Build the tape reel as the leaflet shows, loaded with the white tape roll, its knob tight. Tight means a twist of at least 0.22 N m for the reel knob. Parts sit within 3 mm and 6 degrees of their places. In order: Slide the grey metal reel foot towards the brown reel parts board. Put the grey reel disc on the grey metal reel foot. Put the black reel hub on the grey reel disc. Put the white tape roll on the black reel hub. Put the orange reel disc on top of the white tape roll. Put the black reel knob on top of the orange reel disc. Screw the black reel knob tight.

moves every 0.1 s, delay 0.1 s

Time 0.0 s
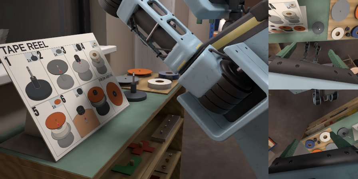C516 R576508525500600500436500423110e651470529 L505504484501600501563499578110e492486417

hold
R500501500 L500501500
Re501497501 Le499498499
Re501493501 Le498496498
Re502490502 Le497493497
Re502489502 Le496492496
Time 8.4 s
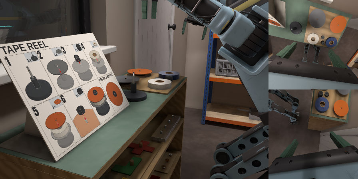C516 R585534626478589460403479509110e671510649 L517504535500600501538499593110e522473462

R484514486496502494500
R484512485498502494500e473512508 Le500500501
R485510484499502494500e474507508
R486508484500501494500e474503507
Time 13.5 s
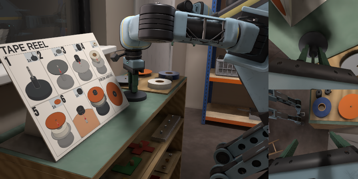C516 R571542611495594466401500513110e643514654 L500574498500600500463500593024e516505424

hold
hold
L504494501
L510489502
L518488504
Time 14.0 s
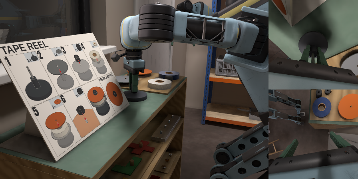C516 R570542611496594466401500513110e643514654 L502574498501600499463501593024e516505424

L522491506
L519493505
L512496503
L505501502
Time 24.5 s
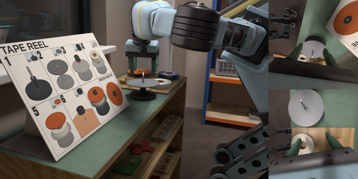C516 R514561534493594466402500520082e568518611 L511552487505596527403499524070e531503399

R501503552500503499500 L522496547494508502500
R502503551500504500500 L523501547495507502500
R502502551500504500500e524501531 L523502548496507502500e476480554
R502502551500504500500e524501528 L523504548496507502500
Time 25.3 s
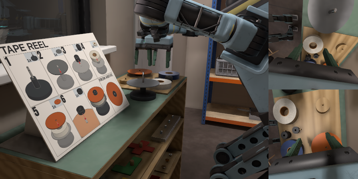C516 R515563578490594467405500530082e588520635 L530555528504599511411499545070e513490448

R502503551500504500500 L522514546496507502500
R502503550501504500500 L521514545496507502500
R501505547501503500500 L520515543496507502500
R501508540500503500500 L517515538497506502500e511505550
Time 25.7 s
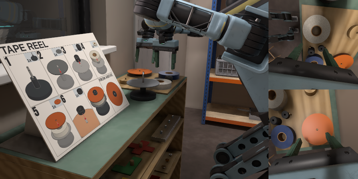C516 R516565602488594468407500536082e596521641 L541562550502600502417500555070e515492475

R501510531500503500500 L514513530498505502500
R500508519 L508509519499503501500
R500505510 L504506509499502500500
L501503503
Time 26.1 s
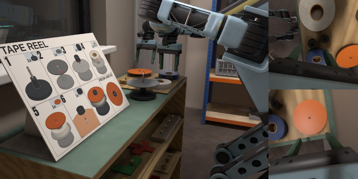C516 R517568609487594468407500537082e599523643 L544566557500600500419500559070e519494487

hold
R500500500
hold
L500500500500500500477
L501504498
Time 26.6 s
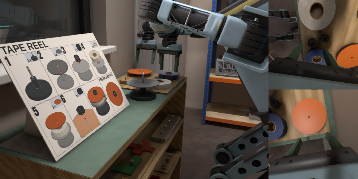C516 R517568610487594468407500537082e599523643 L544566557501600500419500559069e519494487

L501508497
L501509497
L501510498
L501514498
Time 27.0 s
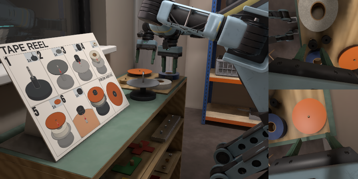C516 R517568610487594468407500537082e599523643 L544570556500600500419500559047e518496487

L501518499
L500518500
L500516500
L500510500
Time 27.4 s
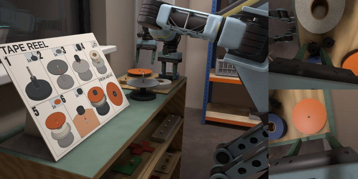C516 R517568610487594468407500537082e599523643 L545577556501600500419501559047e518500488

hold
hold
hold
L500500500501500500480
hold
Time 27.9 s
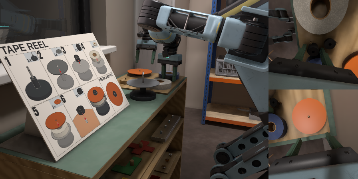C516 R517568610487594468407500537082e599523643 L545578556500600501419500559037e517500488

hold
hold
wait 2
L500488500
L499476498
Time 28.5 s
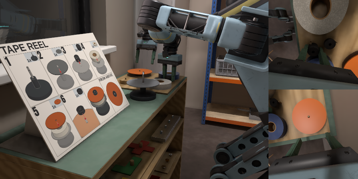C516 R517568610487594468407500537082e599523643 L545578556501600500419500559035e517500487

L494472490e500480487
Re500497500 L489475481e497483477
L482476471e493486466
L478477464499500500500
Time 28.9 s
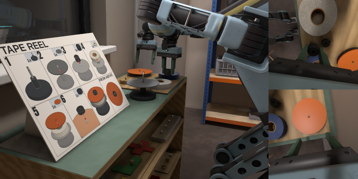C516 R517568610487594468407500537082e599522643 L541566550500600501419500559035e516492477

L476478461
L476479461
L476478461
L477478462
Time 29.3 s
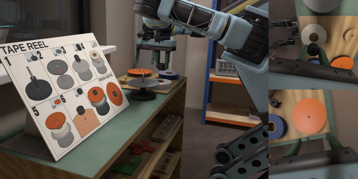C516 R517568610487594468407500537082e599522643 L530556532500600501419500559035e514489457

L476478461e505492455
L475481461
L477486462
L478491464
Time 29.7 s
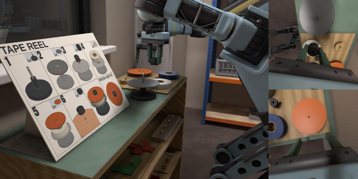C516 R517568610487594468407500537082e599522643 L520548517500600501419500559035e516488438

L478495465
L479498467e509504469
L482500472
L487500479
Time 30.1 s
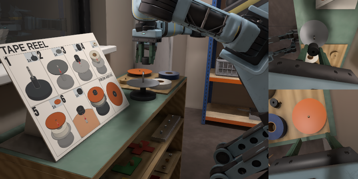C516 R517568609487594468407500537082e599522643 L510546501500600500419500559035e519490424

L492500488
L496500495
L499500499
hold
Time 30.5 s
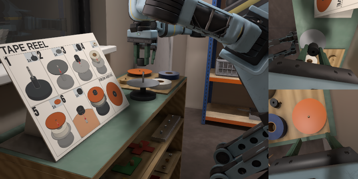C516 R517568610487594468407500537082e599522643 L508546498500600500419500559035e520491422

hold
L504507505
L507514509
L505516508
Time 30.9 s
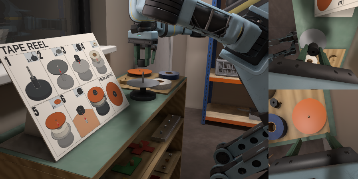C516 R517568610487594468407500537082e599522643 L510549499500600500419500559035e519492423

L502514504
L501514501
L501515500
L500517500
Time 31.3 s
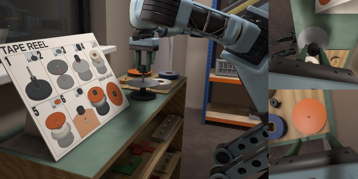C516 R517568610487594468407500537082e599522643 L510556500500600500419500559035e518495424

L500519500
L500520500e498506501
L500517500e498505502
L500509501e499502500
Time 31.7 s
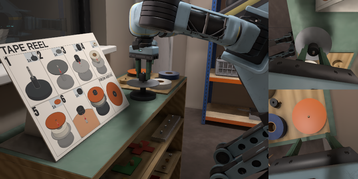C516 R517568610487594468407500537082e599522643 L510564500500600500419500559035e517498425

L500503500
hold
L500500500
L500500500500500500540
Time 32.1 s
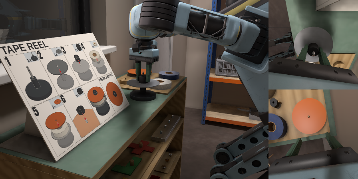C516 R517568610487594468407500537082e599522643 L510565500500600500419500559035e517498425

L500500500500500500540
L500500500500500500540
L500500500500500500540
L500500500500500500540
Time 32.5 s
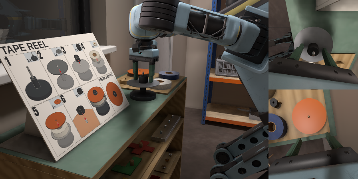C516 R517568610487594468407500537082e599522643 L510565500500600500419500559078e517498425

L500500500500500500532
hold
hold
L500498500
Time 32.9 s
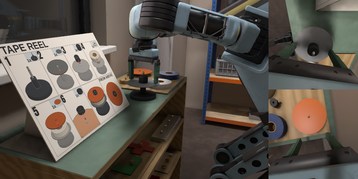C516 R517568610487594468407500537082e599522643 L510565500500600500419500559110e517498425

L500486500
L500472501
L504465505500498500500
L508466512500497500500
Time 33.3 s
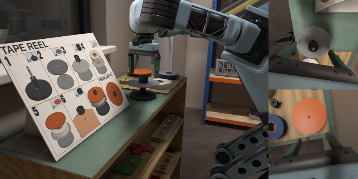C516 R517568609487594468407500537082e599522643 L511553502500600500418500557110e518494425

L517480525500494500500e497483524
L525496537500491500500e493486537
L530504543500489500500e492489544
L529507543500489500500e494491547
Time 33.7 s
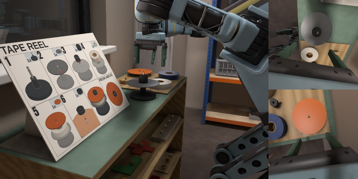C516 R517568610487594468407500537082e599522643 L521550515500600500412500548110e515488439

L525517537500488500500e495497542
L519528528500487500500e495505535
L510533514501490500500e495511520
L503531504501493500500
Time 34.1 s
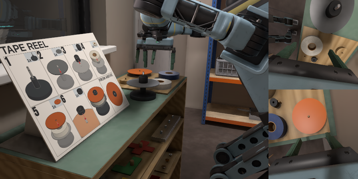C516 R517568610487594468407500537082e599522643 L529560528500600500405500532110e513489454

L500522500501495500500
L500512500
L500505500
L500501500500500500500
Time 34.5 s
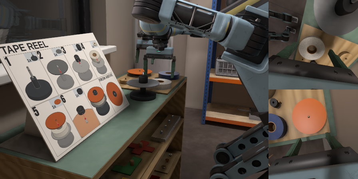C516 R517568610487594468407500537082e599522643 L529567528500600500404500528110e512492455

hold
hold
L499509498
L499518496
L500521497
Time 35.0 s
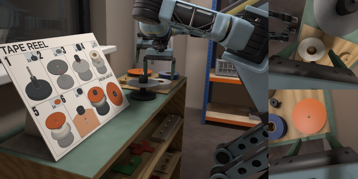C516 R517568610487594468407500537082e599522643 L529571527500600500404500527110e512494455

L500519500
L500517501
L501515501
L500508500
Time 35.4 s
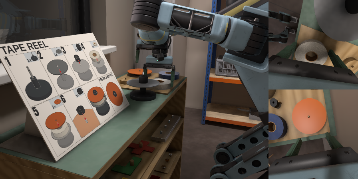C516 R517568610487594468407500537082e599522643 L529578527500600500404500527110e511499456

L500503500
hold
hold
L500500500500500500483
hold
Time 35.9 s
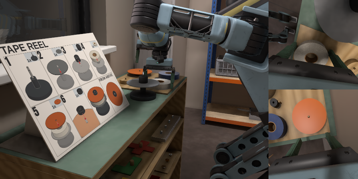C516 R517568610487594468407500537082e599522643 L529579527500600500404500527110e511499456

hold
hold
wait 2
L500487499e502491497
L499472498e504483493
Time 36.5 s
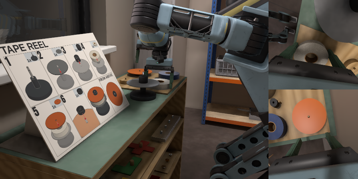C516 R517568610487594468407500537082e599522643 L529579527500600500404500527101e511498456

L497459495e506478487
L494453491e507478482
L490451484e509478475
L485455477e510481468
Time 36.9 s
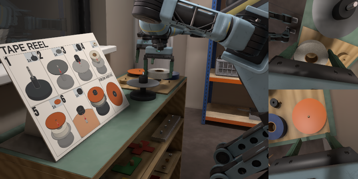C516 R517568610487594468407500537082e599522643 L526558523500600501404500528101e514488448

L479469466
L474485458
L472496455
L473500457
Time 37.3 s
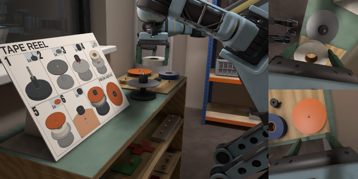C516 R517568610487594468407500537082e599522643 L517549509500600501404500528101e518489429

L478504465e510509468
L484506475
L491504486
L497502494
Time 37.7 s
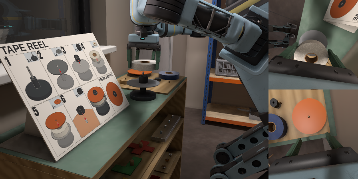C516 R517568610487594468407500537082e599522643 L509551495500600501404500528101e521492418

hold
hold
L500508501
L499515502
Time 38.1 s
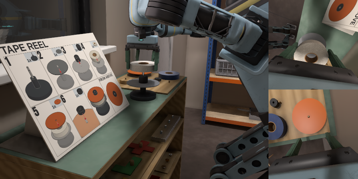C516 R517568610487594468407500537082e599522643 L508553494500600500404500527101e521493418

L499516501
L500513500
L501513500
L501515500
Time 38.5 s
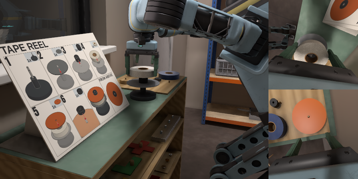C516 R517568610487594468407500537082e599522643 L508559494500600500404500527101e520496419

L500516500
L500515500e498504503
L500509500e499501502
Le500499501
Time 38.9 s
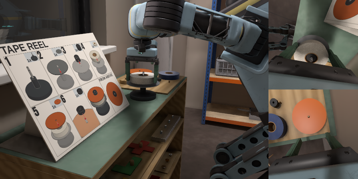C516 R516568610487594468407500537082e599522643 L508565494500600500404500528101e519498419

L500500500
hold
L500500500500500499514
hold
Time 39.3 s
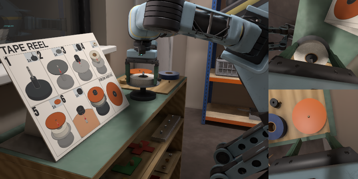C516 R517568610487594468407500537082e599522643 L508565494500600500404500527109e519498419

L500500500500500500500
hold
L500498500
L500486500
L500473501
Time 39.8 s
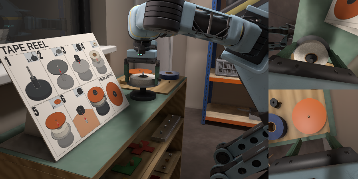C516 R516568610487594468407500537082e599522643 L508563495500600500404500527110e519497419

L499465505
L499465512501500500500
L498479529503500499500e495486521
L496496545505501498500
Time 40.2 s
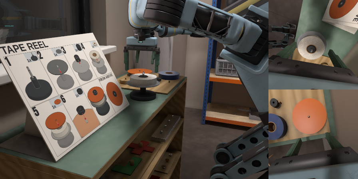C516 R517568609487594468407500537082e599522643 L508550501501600503404500527110e519491423

L496506553506501498500
L496509554507501498500
L496511553507501498500
L496512552507501498500e491507540
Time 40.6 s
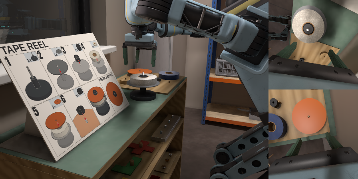C516 R517568610487594468407500537082e599522643 L506552521504599511404501529110e513493441

L496513553507500498500e493509539
L496514553507500499500e495511539
L496515552507501499500e497513539
L496515552507501498500
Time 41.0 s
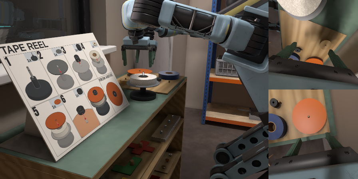C516 R517568610487594468407500537082e599522643 L505558543507598520404501530110e511497459

L496515552508500498500
L496516550507500499500
L496515542506501499500
L497513532505501499500
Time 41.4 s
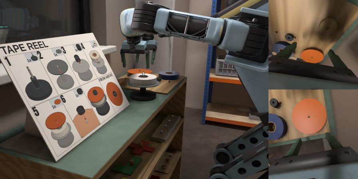C516 R517568610487594468407500537082e599522643 L503564565510595529405501531110e512505475

L498510520
L499506510502500500500
hold
hold
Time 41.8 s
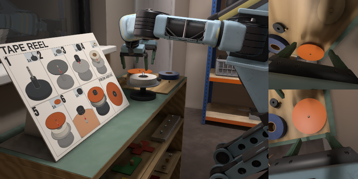C516 R517568610487594468407500537082e599522643 L503568572511594532405501531110e513509480

L500500500
hold
R500502500 L500502501500500500472
R498509497500498500500 L501509502
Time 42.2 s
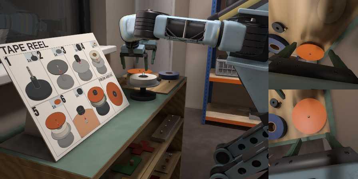C516 R517568610487594468407500537082e599522643 L503568573511594533405500531102e513509480

R496516494500495500500 L502516504
R496519493500495500500 L502518504
R497518494500497500500 L502516504
R498515496500498500500 L502514504
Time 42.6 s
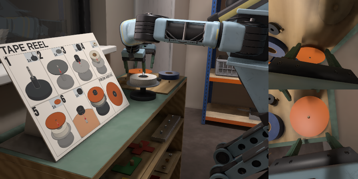C516 R515576607489594467405500531082e597526641 L504576574511594533405501531082e514513482

R499513496 L502512504
R499508497 L500507502
hold
L500500500
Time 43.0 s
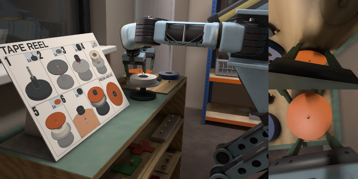C516 R515579606490594467405500531082e596528641 L504578575511594533405500531082e514514483

hold
R500500501500500500471 L500500500500500500471
hold
R500500500
hold
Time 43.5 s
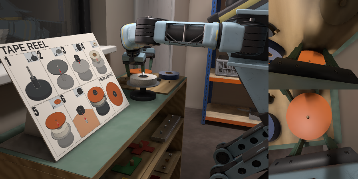C516 R515579607490594468405500531054e596527641 L504578575511594532405501531056e514514483

hold
hold
R500489494 L501488498
R500478487e496488499 L501478491501499501500
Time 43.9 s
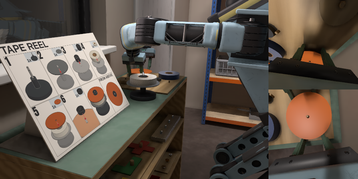C516 R515578606490594468405500532053e596527641 L504577574511594532405501531054e514514482

R499475472500498500500e493486496 L501475475501498501500
R500479458500497500500 L502479461500497500500
R499481451500496500500 L502481454500497499500e493481453
R499481450499496500500 L502481453500497499500
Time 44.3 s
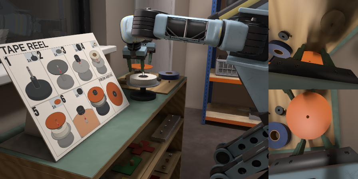C516 R514568592490594468404500529053e592522638 L504568560509594533404500528053e510506466

R500481450499497500500 L503481453
R500481450499497499500 L503481453500497500500
R499480450499496500500 L502481453500497500500
R499480450499496500500e477488478 L502481453500497500500
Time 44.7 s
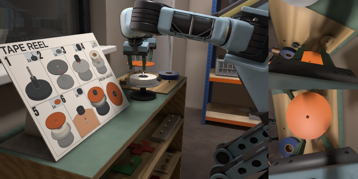C516 R514559569492594467403500525053e583519631 L505559537508594533403500524053e511501445

R500481450500496500500e478486477 L503481453500497499500e511492452
R500482450500497500500e478488474 L503481453501497499500e514494454
R500485449499497500500e478491472 L503485452501498500500e517497451
R500490448499496500500e478493469 L502489451500497500500
